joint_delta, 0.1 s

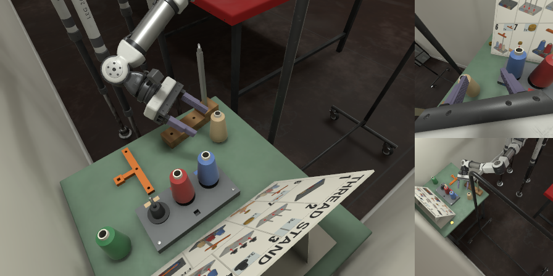R joints -6 98 116 101 -41 -96 54, 804 -238 918, 80 35 -49, 40 -92 0, 72. Torso joints 673. Base. Camera 1135 -504 1379, -46 41 -79, 72 69 -7

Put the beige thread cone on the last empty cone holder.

R465494512537497460455500 B500500500
